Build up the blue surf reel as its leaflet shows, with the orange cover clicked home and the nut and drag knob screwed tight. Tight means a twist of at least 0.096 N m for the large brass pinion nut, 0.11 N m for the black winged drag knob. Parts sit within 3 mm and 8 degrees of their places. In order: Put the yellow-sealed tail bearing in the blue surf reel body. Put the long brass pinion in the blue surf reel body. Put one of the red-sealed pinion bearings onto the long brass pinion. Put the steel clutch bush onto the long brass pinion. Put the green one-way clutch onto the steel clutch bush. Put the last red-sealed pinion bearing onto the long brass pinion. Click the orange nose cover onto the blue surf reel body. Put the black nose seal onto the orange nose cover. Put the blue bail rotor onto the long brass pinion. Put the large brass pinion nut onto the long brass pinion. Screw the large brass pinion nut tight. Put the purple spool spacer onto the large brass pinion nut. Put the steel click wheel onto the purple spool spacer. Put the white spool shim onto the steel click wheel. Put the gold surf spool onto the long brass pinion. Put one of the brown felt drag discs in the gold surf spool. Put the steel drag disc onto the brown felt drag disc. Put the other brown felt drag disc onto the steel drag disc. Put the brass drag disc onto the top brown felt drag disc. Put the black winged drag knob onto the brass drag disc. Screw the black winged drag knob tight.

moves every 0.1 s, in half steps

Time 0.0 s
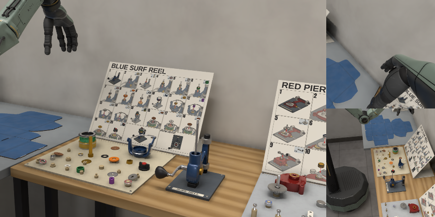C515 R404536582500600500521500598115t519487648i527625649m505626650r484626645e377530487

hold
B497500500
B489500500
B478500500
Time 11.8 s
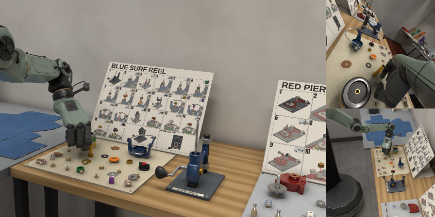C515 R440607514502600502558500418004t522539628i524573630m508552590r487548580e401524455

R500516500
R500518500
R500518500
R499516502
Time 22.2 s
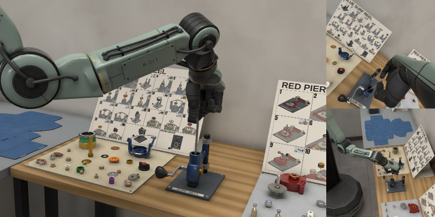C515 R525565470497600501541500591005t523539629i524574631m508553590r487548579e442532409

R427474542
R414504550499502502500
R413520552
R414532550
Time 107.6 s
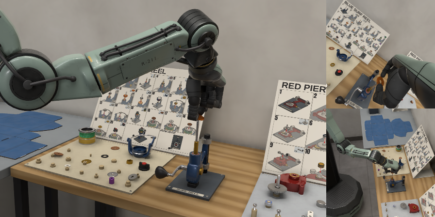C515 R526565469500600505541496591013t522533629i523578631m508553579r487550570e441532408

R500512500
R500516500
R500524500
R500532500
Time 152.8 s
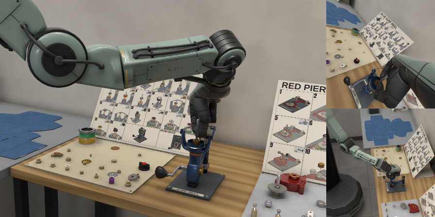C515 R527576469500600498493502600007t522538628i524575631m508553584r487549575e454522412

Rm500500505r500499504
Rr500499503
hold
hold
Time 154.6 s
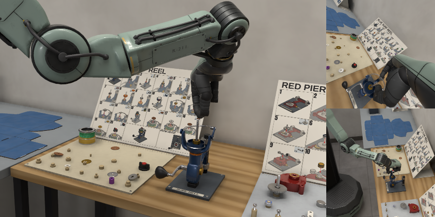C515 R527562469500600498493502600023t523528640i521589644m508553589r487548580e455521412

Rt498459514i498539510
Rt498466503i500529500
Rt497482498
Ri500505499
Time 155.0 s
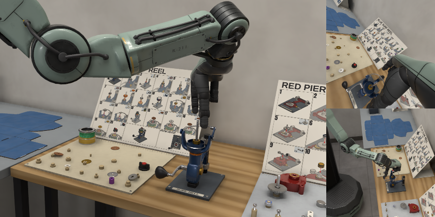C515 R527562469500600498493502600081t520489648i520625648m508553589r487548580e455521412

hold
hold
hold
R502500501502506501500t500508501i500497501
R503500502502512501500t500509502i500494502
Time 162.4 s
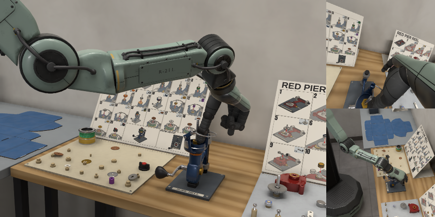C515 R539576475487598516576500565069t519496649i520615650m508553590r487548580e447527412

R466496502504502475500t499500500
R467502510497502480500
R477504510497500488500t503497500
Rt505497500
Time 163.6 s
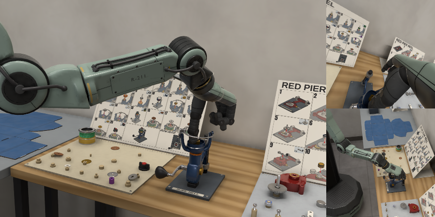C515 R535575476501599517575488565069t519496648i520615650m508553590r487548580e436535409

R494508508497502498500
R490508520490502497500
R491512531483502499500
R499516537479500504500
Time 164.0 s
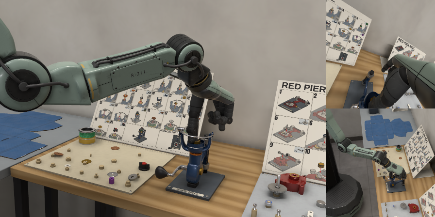C515 R534576479502600509576493565070t518495648i520615650m508553590r487548580e437533413

R513518535479500511500t507500501
R527510528483500519500t503504501
R532504514492502524500t501506501
R534500496503502522500t499505501
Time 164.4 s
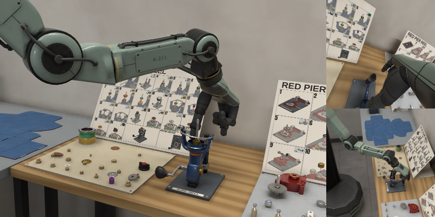C515 R538578484487599496575513565070t524495649i520615650m508553590r487548580e450521422

R529498479512502517500t496502500
R517498468520502507500t496500500
R504498465524502498500
R488500466524502491500t498499500
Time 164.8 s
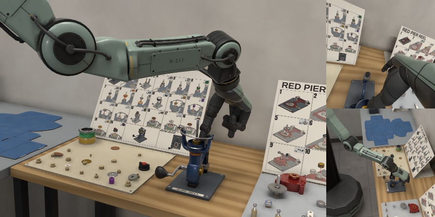C515 R542578480479598506574512566068t521497649i520615650m508553590r487548580e455519417

R476502472521502483500
R466500482514504475500t497498499
R462500496505502474500
R463502512494500478500t499497499
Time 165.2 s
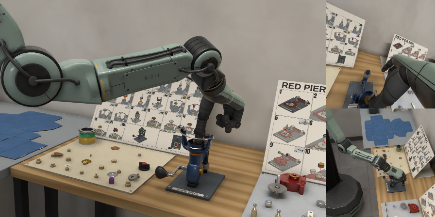C515 R537575475495598518576492564066t517499649i520615650m508553590r487548580e441532410

R471508525487502485500
R484512533480502493500t503497500
R499514537479500501500
R512514537479500511500t507501501
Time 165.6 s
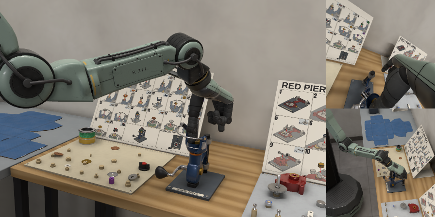C515 R534576480500600505576496565073t515492647i520615650m508553590r487548580e439532415

R524512531483500519500t507504502
R533506516490500523500t504506502
R534502498501500521500t502504501
R529498482511500519500
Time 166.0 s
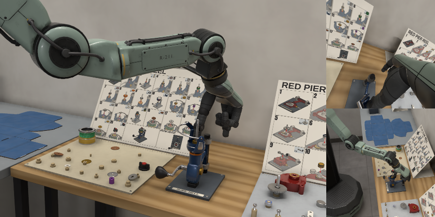C515 R539578484486599496575513565069t522496649i520615650m508553590r487548580e453519422

R520498470517502511500t499502500
R504500465522504501500t498500500
R490502467523504493500t498499500
R476500469522502484500t496497499
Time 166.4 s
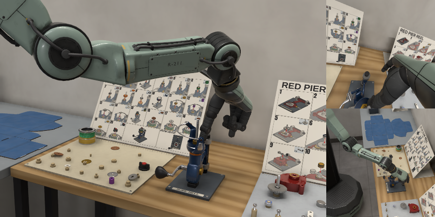C515 R542577478480597510575509565065t523500649i520615650m508553590r487548580e453521415

R467502477517502478500
R463502492508502473500t496497499
R463500509498502476500
R469506524488500483500
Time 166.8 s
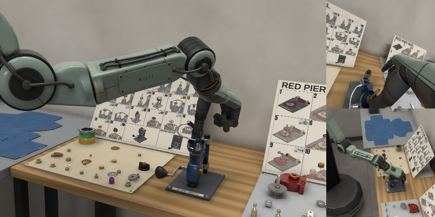C515 R536575475498598518576490564067t516498648i520615650m508553590r487548580e438534410

R480512533480500490500t503496500
R498516536477500500500t504498500
R510518536477500510500t507500501
R522512534481500518500t508502501
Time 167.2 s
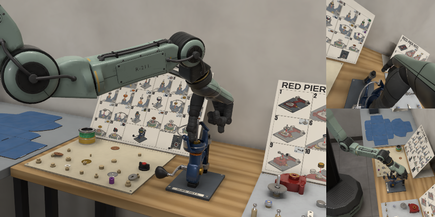C515 R534577481498600501575501566074t517491647i520615650m508553590r487548580e441530417

R533506523490500523500t506505502
R536502502500500523500t503505501
R531500483508502519500t500503501
R520498470517502511500t498502500
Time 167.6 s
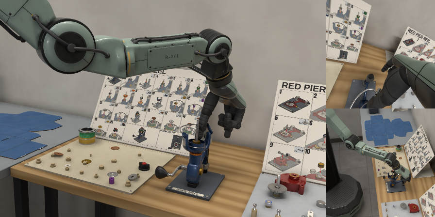C515 R541579483481598499574516565069t522496649i520615650m508553590r487548580e455517422

R507498465523502503500t497501500
R492500464525504494500t498500500
R479500471521504486500
R467500480516502479500t498499499
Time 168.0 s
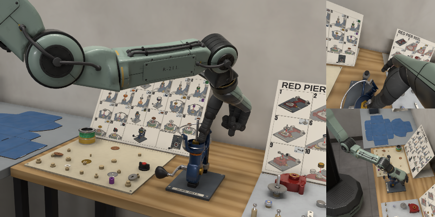C515 R541576476484598515576502565067t521498649i520615650m508553590r487548580e450525413

R463502489509502474500t497499499
R465500503500502477500
R471504511495502484500t500496500
R484506511497500490500t502496500
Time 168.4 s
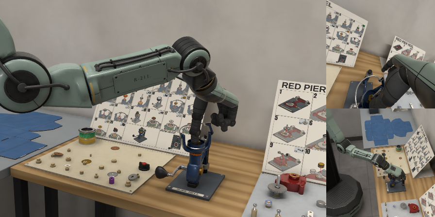C515 R535575475499598518576490564066t517499648i520615650m508553590r487548580e437534409

R494506505t503496500
Rt504497500
Rt505497500
hold
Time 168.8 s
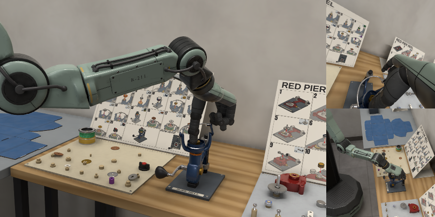C515 R535575476501599517575488565068t517497649i520615650m508553590r487548580e436535409

Rt504497500
Rt504497500
Rt505497500
R495508504498502499500
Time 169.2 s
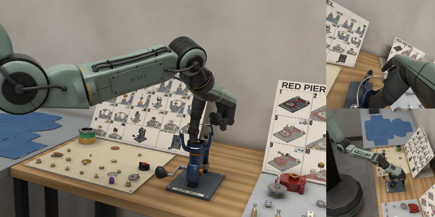C515 R535575476501599517575488565068t518497649i520615650m508553590r487548580e436535409

R491510516492502497500
R489512527485500496500
R496518535480500503500t506498499
R505520539479502511500
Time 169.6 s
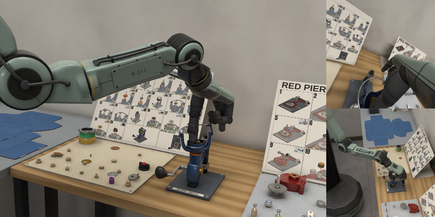C515 R534576478502600507575494566071t514493647i520615650m508553588r487548580e438533414

R517516541481502518500t511501501
R531510532485500523500t505502501
R535504507495500524500t503503501
R532500484505502519500t500504501
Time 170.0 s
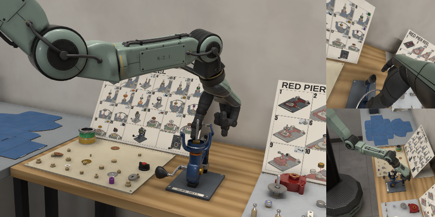C515 R539579485485599496574514565070t525494648i520615650m508553590r487548580e452519423

R522498469516502512500t496502500
R511496466521502506500t495501500
R497502468522504497500
R485502471524504488500t498500500
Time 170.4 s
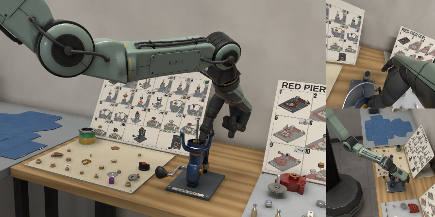C515 R542578478480598510575509566069t521496648i520615650m508553590r487548580e454520416

R473500477519502482500t498500500
R467502484511502476500t497500500
R464498500504502475500
R465502513493502480500
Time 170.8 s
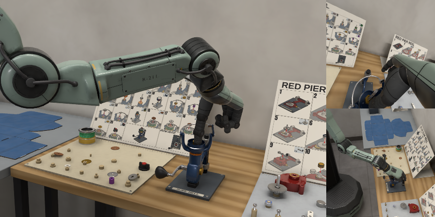C515 R538576475494598519576492564066t518499649i520615650m508553590r487548580e440533409

R475508526485502486500
R484516533481500495500t504497500
R500518536478500503500
R512520537479500511500t508500501
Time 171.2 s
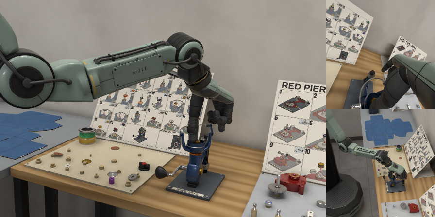C515 R534576479501600505576496565071t514494647i520615650m508553588r487548580e439532415

R524518534483500519500t508502502
R533508520489500524500t506504502
R533502500500502523500t504505501
R529498482511502519500t502506501
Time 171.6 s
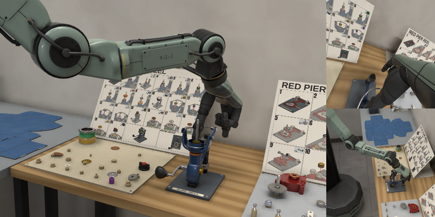C515 R539579484483599496574515565070t523495649i520615650m508553590r487548580e453519422

R519498469518502509500t500504500
R508498466522502501500t498502500
R494500468523502493500t497499499
R480502470521502486500t495496499
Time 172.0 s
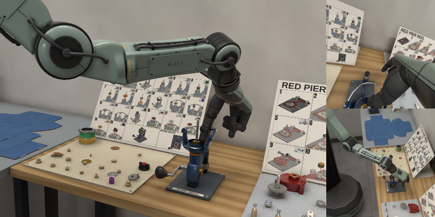C515 R542578478481598511575507566062t524503650i520615650m508553590r487548580e453521415

R468500476516502479500t494493499
R461500485510502477500t494487498
R460500500501502478500t498484498
R467502510495502484500t501485498
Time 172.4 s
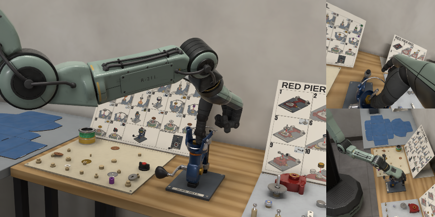C515 R537575475497598519576490564063t515502649i520615650m508553590r487548580e439533409

R480508510496500492500t503486498
R492510504500500497500t504489498
Rt504490498
Rt505491499
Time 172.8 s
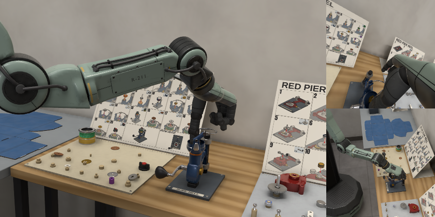C515 R535575476501599517576488564069t516496648i520615650m508553590r487548580e437535410

hold
R491510506497500498500t504492499
R488512516488500496500t504493498
R489516527481502498500
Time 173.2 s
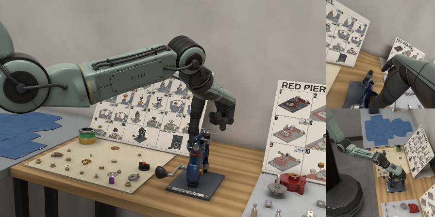C515 R534575477502599513575490565070t517495648i520615650m508553590r487548580e436534411

R499520534478502506500
R510518536480500513500t508495500
R523512533483500519500t509498501
R531506519491502526500t509501501
